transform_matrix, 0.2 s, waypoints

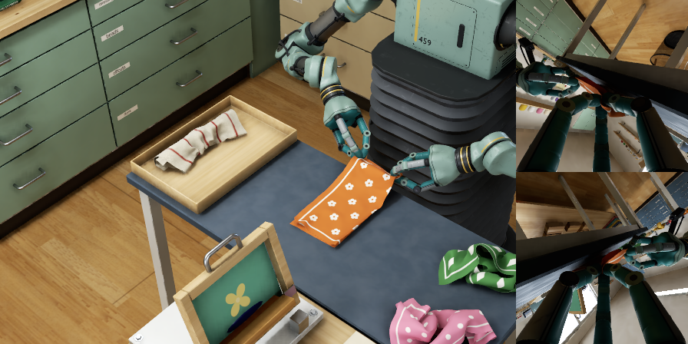R 365 -39 36, 43 80 -42, -19 53 83, 0, tips 0 -8 149, 7 5 148, -3 5 147. L 364 73 34, 42 -80 -42, 19 53 -82, 0, tips 0 9 145, 5 -4 143, -6 -4 143. Base. Camera 1594 852 1324, -53 -53 -66, -68 73 -5
right matrix: -0.884 -0.194 0.426 0.365 0.270 0.530 0.804 -0.039 -0.382 0.825 -0.416 0.036; gripper: 0.000; thumb: 0.000 -0.008 0.149; index: 0.007 0.005 0.148; middle: -0.003 0.005 0.147
left matrix: -0.886 0.192 0.423 0.364 -0.268 0.532 -0.803 0.073 -0.379 -0.825 -0.420 0.034; gripper: 0.000; thumb: 0.000 0.009 0.145; index: 0.005 -0.004 0.143; middle: -0.006 -0.004 0.143
base: 0.000 0.000 0.000

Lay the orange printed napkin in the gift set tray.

right matrix: -0.909 -0.133 0.394 0.372 0.271 0.530 0.804 -0.040 -0.316 0.838 -0.445 0.060; gripper: 0.021; thumb: 0.000 0.014 0.136; index: -0.018 -0.010 0.130; middle: 0.018 -0.011 0.130
left matrix: -0.911 0.131 0.391 0.371 -0.268 0.532 -0.803 0.073 -0.313 -0.836 -0.450 0.058; thumb: 0.000 -0.004 0.138; index: -0.007 0.005 0.135; middle: 0.007 0.004 0.134
